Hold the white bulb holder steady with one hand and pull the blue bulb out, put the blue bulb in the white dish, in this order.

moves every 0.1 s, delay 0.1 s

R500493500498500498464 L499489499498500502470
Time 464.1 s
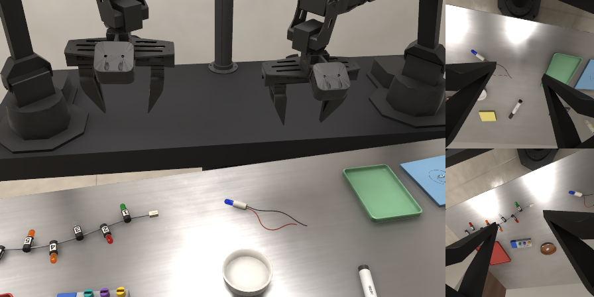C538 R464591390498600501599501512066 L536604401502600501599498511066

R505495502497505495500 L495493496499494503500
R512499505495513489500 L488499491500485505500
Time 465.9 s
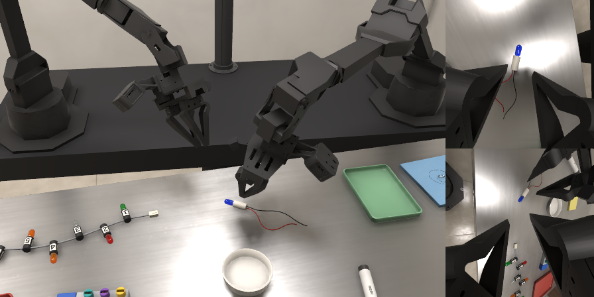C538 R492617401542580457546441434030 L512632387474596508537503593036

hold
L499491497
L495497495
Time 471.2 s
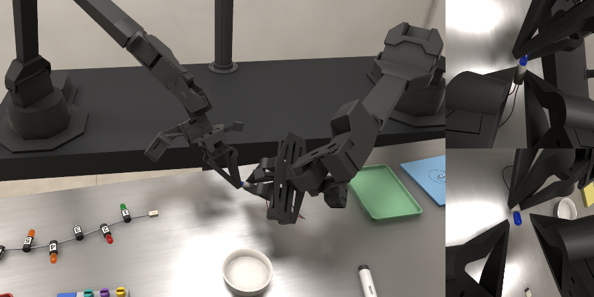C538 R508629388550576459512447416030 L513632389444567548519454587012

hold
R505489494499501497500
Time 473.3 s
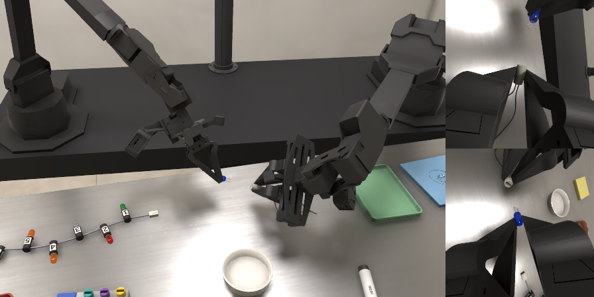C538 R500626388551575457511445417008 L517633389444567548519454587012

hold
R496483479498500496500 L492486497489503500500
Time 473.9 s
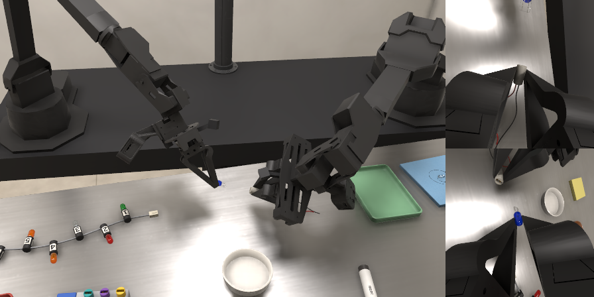C538 R497624377552574458514444418008 L514635388451578539521467592012

R501486426503503496500 L482503492472512491500
R504486432503502496500 L487496490473510492500
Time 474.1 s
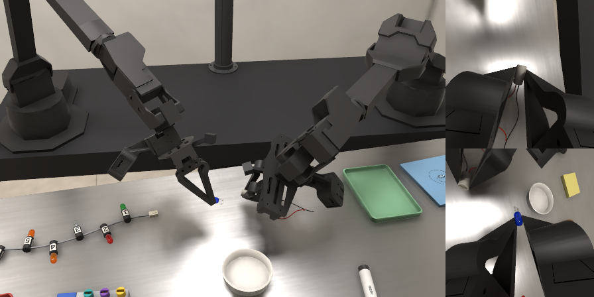C538 R496623365552575459512446417008 L511637388459586531527479594012

R506489439 L489490490474509493500
R507493451502501497500 L492485492478508495500
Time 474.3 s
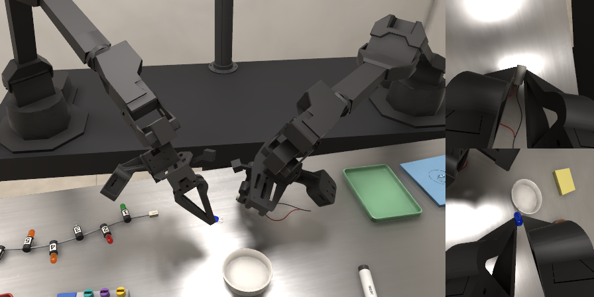C538 R496623355552576460511448416008 L510640387466592521531489595012

R506496463 L493481494483506497500
R505494477
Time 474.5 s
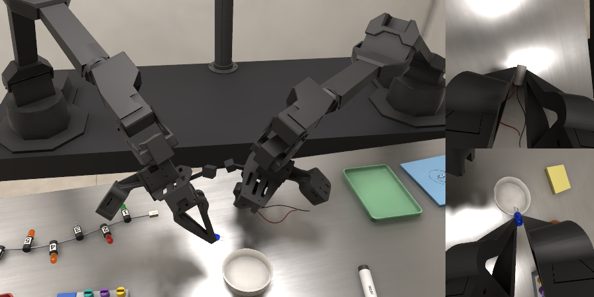C538 R497624349552576461511449415008 L509641386470594515534496594012

R504491486 L496477496493502502518
hold
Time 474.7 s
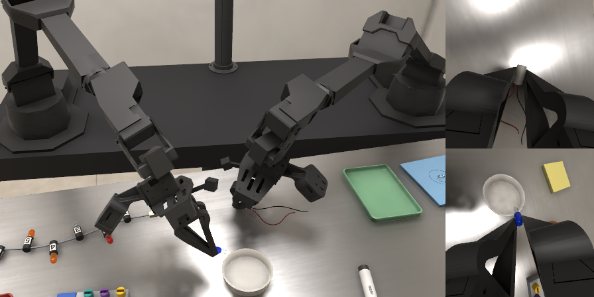C538 R497625346552577462511450414008 L509641386473596510536500593012

hold
hold
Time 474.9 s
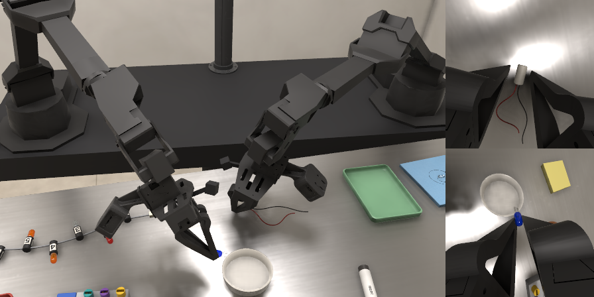C538 R498626345552577462511451414008 L509641386473596509536501593030

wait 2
R512490497505499497500 L503460500
R522494500512498497500 L509443505496500504500
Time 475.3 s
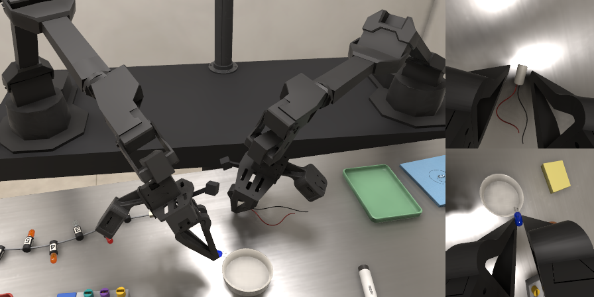C538 R498626345552577462511451414008 L509641386473596509536501593030

R527500501519498497500 L512429515
R527505500522498498500 L513426523
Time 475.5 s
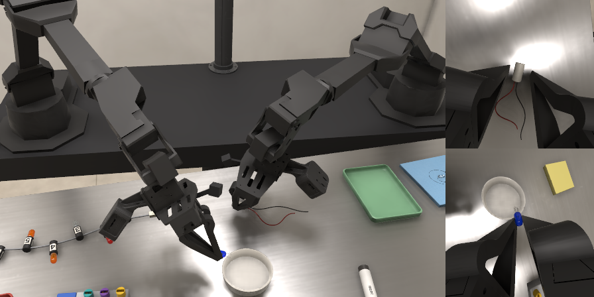C538 R500626345553578467511455411008 L510638387474596510536501593030

R525507498523497499500 L512436526
R521508496522497499500 L509447526
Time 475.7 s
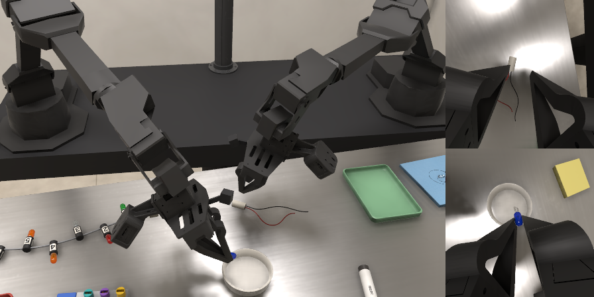C538 R504629346553582478512467406008 L513629389473596509536502593030

R515505494520497499500 L504460519
R510502493516498499500 L501470511498500503500
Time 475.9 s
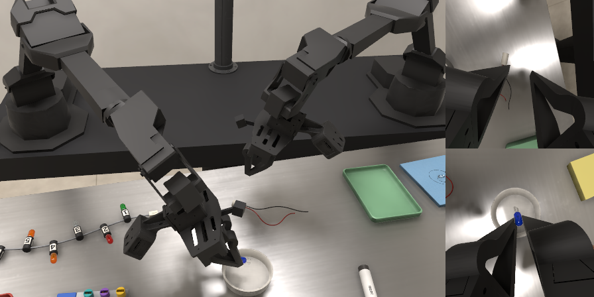C538 R508633347553585491515480403008 L515623393472596508536502593030

R507498493510498498500
R505494494
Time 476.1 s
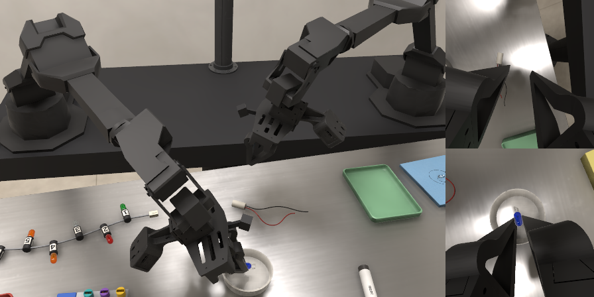C538 R510636347552585501517492402008 L515621396472596508537502593030

hold
hold
